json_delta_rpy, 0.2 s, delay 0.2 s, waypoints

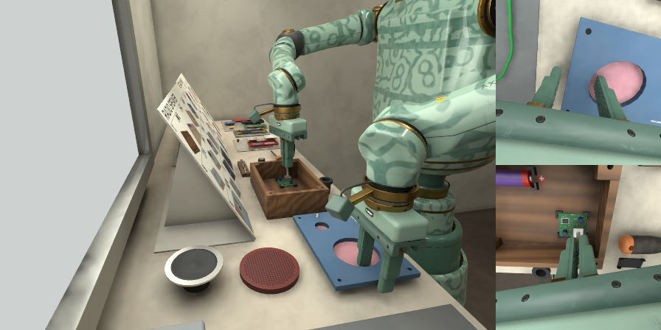R 435 29 867, -3 1 -100, 32 -95 -2, 4. L 386 400 825, 0 0 -100, 7 -100 0, 47. Base. Camera 611 729 1145, -9 -92 -37, -99 11 -3

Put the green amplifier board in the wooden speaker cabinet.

{"right": {"position": {"x": -0.6, "y": 0.3, "z": -3.3}, "rotation": {"roll": -0.3, "pitch": -0.2, "yaw": -0.1}, "grip": 0.00}, "left": {"position": {"x": 0.6, "y": -0.2, "z": 1.2}, "rotation": {"roll": 0.1, "pitch": -0.1, "yaw": 0.0}}, "base": {"forward": 0.2, "left": 0.3, "turn_left": 0.0}}
